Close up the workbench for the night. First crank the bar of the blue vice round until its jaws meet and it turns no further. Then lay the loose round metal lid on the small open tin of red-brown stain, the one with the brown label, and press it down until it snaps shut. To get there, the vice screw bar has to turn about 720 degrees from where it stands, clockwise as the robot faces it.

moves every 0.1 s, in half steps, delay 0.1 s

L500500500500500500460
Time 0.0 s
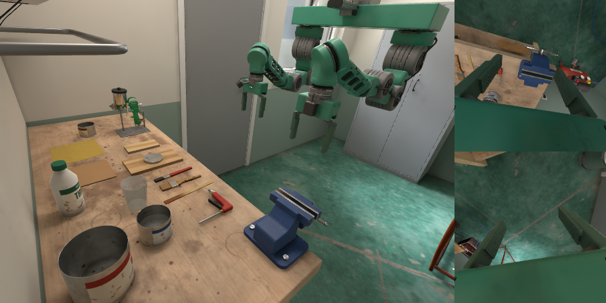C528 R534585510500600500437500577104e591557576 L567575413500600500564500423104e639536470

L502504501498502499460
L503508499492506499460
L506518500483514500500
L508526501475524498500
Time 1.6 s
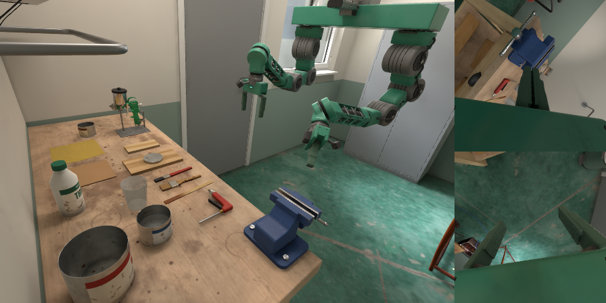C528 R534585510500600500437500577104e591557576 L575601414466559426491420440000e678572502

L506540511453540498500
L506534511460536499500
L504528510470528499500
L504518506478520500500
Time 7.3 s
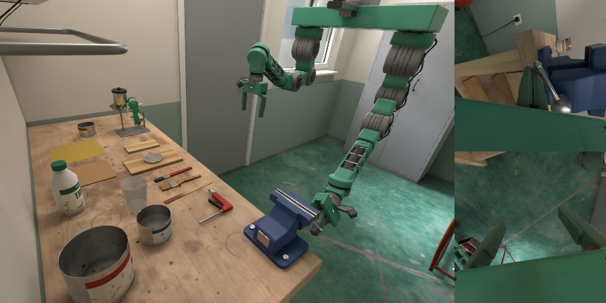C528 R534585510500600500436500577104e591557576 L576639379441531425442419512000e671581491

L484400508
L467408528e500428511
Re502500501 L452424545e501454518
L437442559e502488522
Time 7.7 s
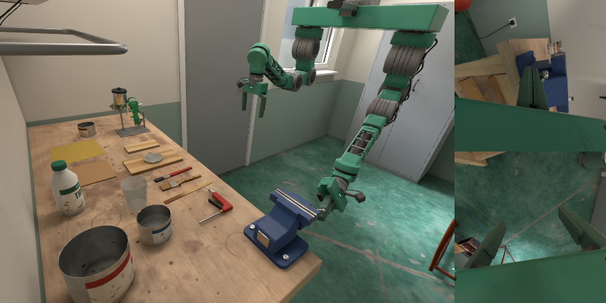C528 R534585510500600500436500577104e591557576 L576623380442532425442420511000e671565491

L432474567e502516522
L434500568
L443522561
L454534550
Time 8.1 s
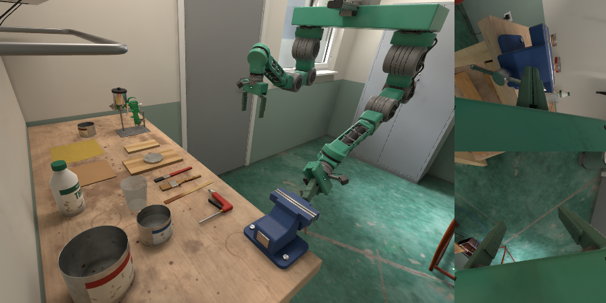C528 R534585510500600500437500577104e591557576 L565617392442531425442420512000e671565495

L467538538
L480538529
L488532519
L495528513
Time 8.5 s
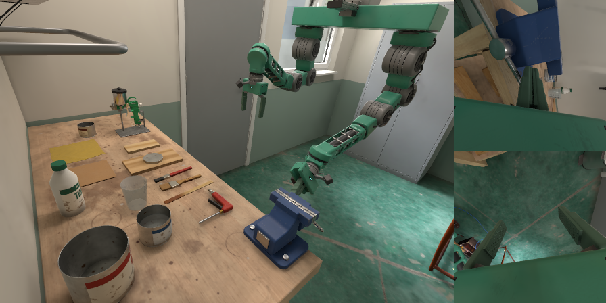C528 R534585510500600500437500577104e591557576 L558623399442530425442419512000e669571496

L496524509
L499518508
L500518506
hold
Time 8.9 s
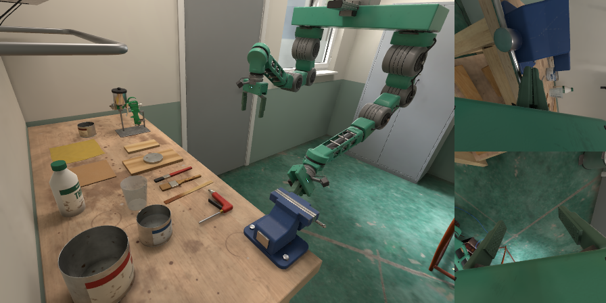C528 R534585510500600500436500577104e591557576 L557626400442530425443419513000e669574496

L501516507
hold
hold
R507502492500496500500 L505510509
R519504480497492501500 L509504510
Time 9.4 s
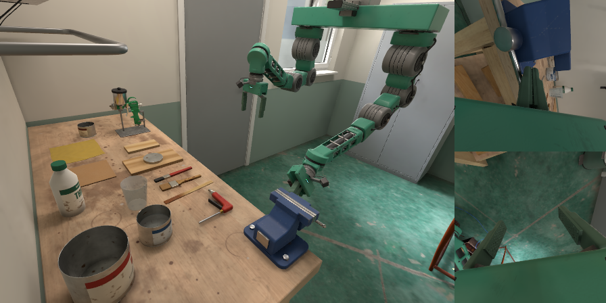C528 R534585510500600500436500577104e591557576 L557627400441530425443419513000e668574496

R536506459497486501500 L518492518
R551508443495480502500 L531480530
R560510432495476502500 L544468535
R562512426492474503500e511512479 L551458534500498500500e556478538
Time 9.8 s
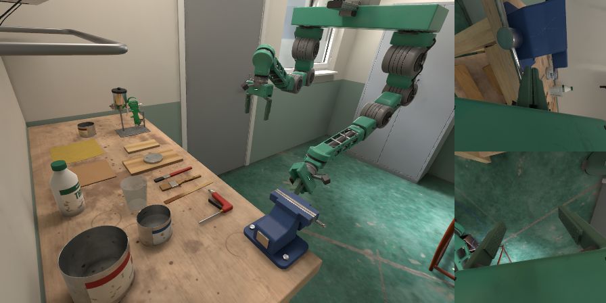C528 R540586502499600498430501571104e592559574 L560625403442531425442419512000e672572498

R563510424492474503500e512508477 L564454517500492500500e557480536
R564512422492474503500e511508472 L578452495500486500500e553488534
R564512422492474503500e507506483 L589450467500482500500e546500531
R561510423492474503500e509498489 L594448450500478500500e536508528
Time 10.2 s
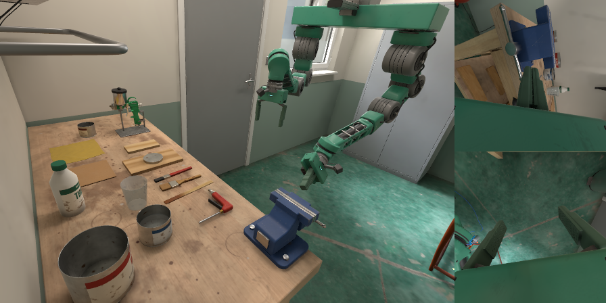C528 R552588487498600494418502557104e594562569 L572616407445531422442419509000e683569505

R563510424492474503500 L597446442500476500500
R561510423493474501500 L599450443500476500500
R564510422493474501500 L599448441500476500500
R564510422492474503500 L601450444500476500500
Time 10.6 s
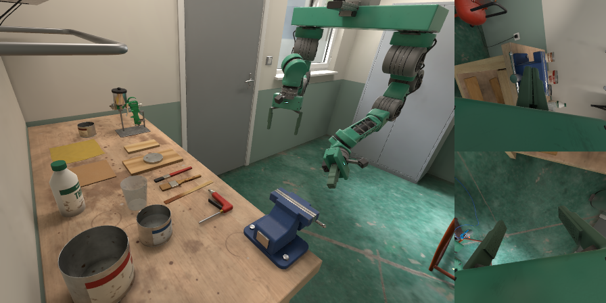C528 R564590472497599489409502541104e596561562 L591606396457531415441419500000e689568510

R564512422492474503500 L598450445500476500500
R564512422492474503500 L600450446500476500500
R563510424492474503500 L598448445498476499500
R563510424492474503500 L598450445498476499500
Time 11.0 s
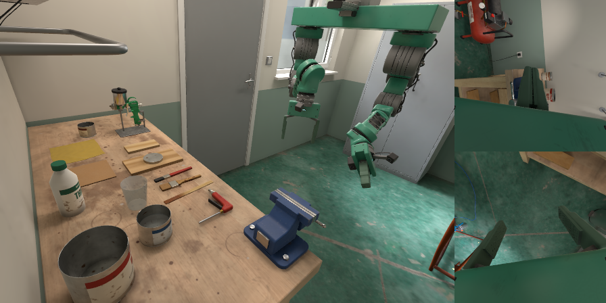C528 R577593456498599484403502524104e598561553 L611596385471531409442419490000e690564513

R562510426493474501500 L595452448500478500500
R556508430493476501500 L587454451500480500500
R543506448493482501500 L566466464500484500500
R527504466495488502500 L544480477500488500500
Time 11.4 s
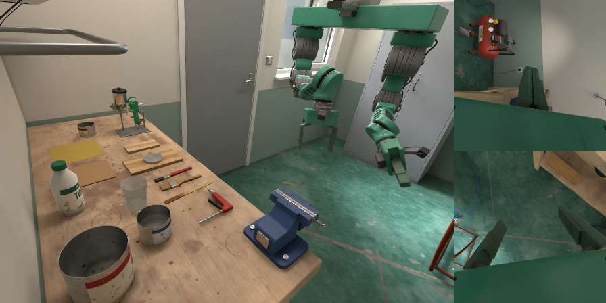C528 R589595441499598480400501507104e601558544 L629586374485531406444419482000e689562514

R513504484497494501500 L522490489
hold
hold
hold
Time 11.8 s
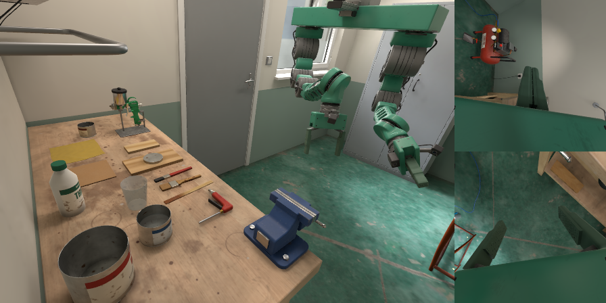C528 R593595436500597478400500501104e602557541 L635584371490531405445419479000e688562513

hold
B502497500
B505493500
B509487500
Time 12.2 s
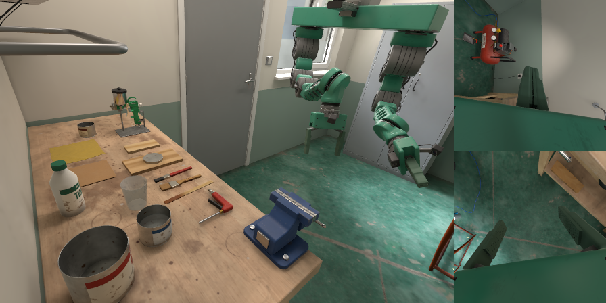C528 R592595436500597477400500501104e602557542 L635584371490531405444419479000e687562513

B513482500
B517477500
B521471500
B524466501
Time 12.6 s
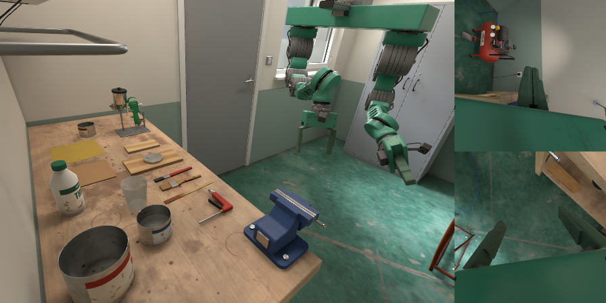C528 R584595439500597477400500501104e593557544 L626584373490531405445419479000e679562515

B527463501
B529459500
B532455500
B535451500
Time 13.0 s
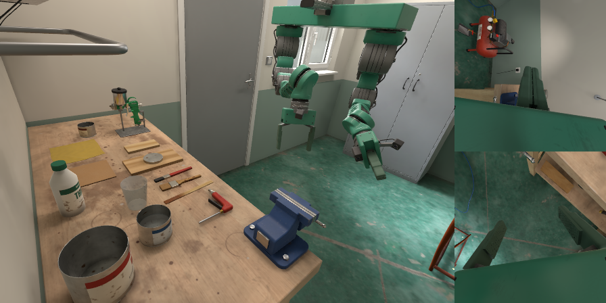C528 R565595443500597477400500501104e575557549 L608584378490531405445419479000e660562520

L497500501 B537449501
B539446501
B540444501
B541442500
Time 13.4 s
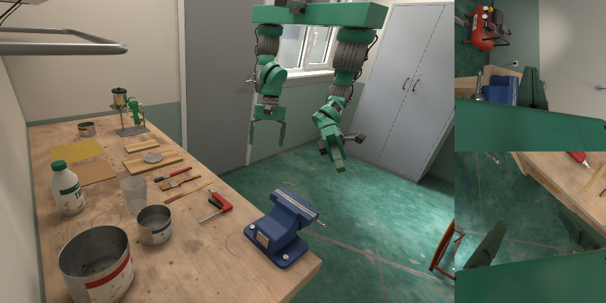C528 R539595450500597477400500501104e548557556 L582584385490531405445419479000e634562527

B542441500
B543440500
B543440501
B543440501
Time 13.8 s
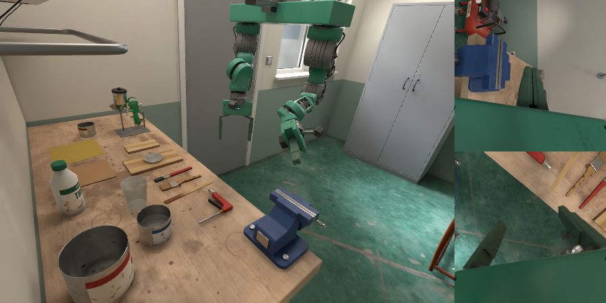C528 R509595458500597477400500501104e518557564 L552584393490531405445419479000e604562535

B542441501
B542442500
B540444500
B539446500
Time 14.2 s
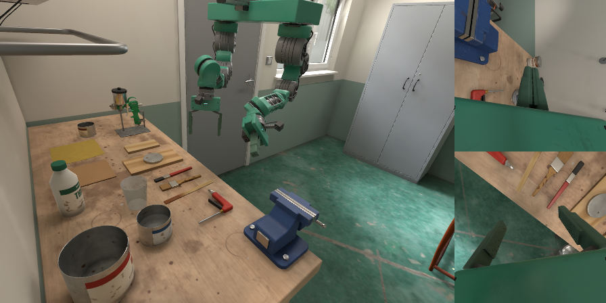C528 R478595466500597477400500501104e488557571 L521584401491531405445419479000e573562543

B537449501
B535452501
B532456501
B529459500
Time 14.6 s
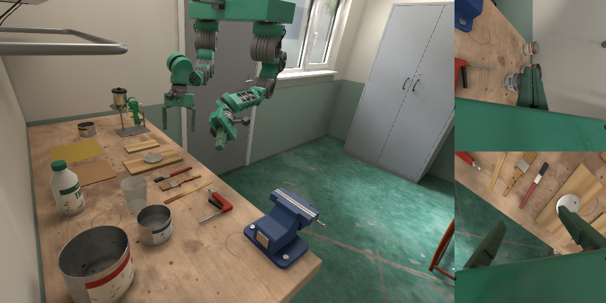C528 R452595473500597477400500500104e461557578 L495584408491531405445419479000e547562550

B526463500
B523468500
B519473500
B516478500
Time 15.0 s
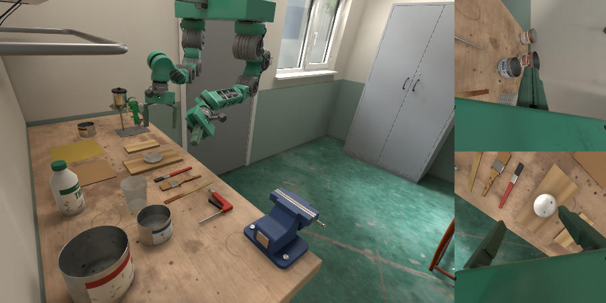C528 R433595478500597477400500500104e442557583 L476584413491531405445419479000e528562555

B512483500
B509488500
B505493500
hold
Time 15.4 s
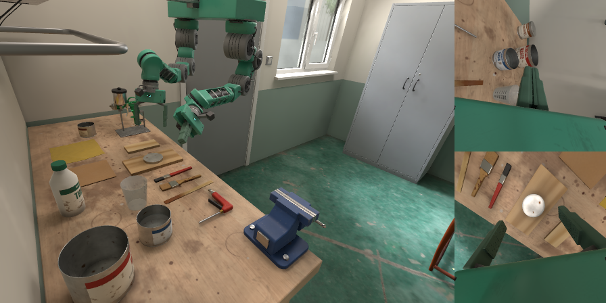C528 R423595480500597477400500500104e433557585 L467584415491531405445419479000e518562558

hold
hold
hold
hold
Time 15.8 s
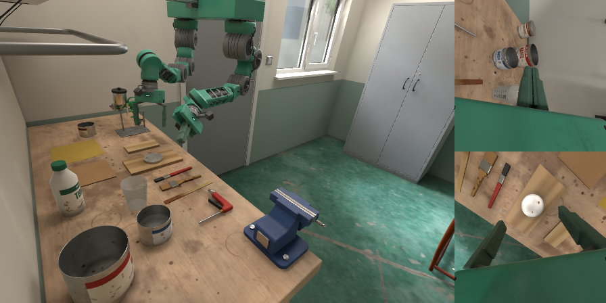C528 R423595480500597477400500500104e432557586 L466584415491531405445419479000e518562558

R502516501
R504534500
R506564500
R507584499
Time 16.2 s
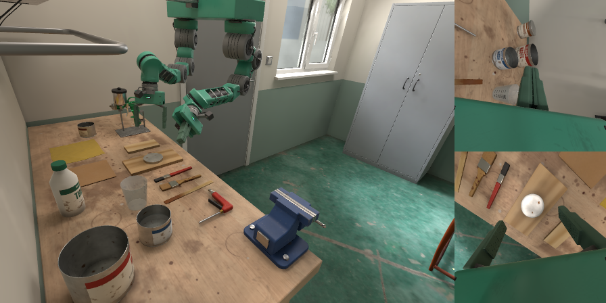C528 R423598480500597478400500500104e432559586 L466584415491531405445419479000e518562558

R509602499
R509598499
R507576499
R503552499
